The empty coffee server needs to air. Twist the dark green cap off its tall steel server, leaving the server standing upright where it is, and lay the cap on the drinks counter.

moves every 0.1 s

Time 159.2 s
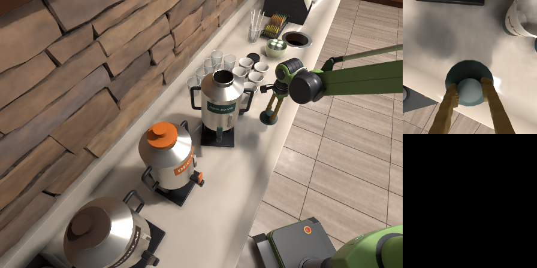C557 R578697405500600500478500598035e633546305

R500538499
R500531499
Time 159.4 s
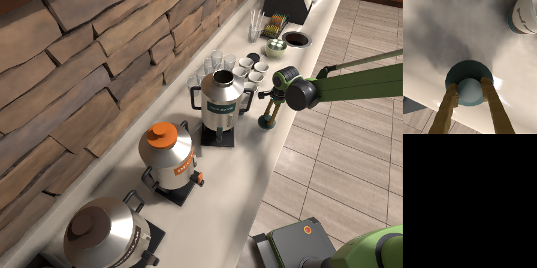C557 R578705405500600500478500598035e631550310

R500523499
R500515499
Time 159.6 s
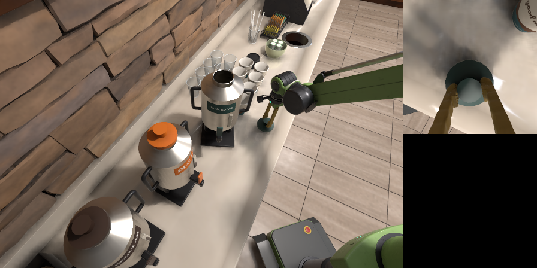C557 R578710405500600500478500598035e629552313

R500507499
hold
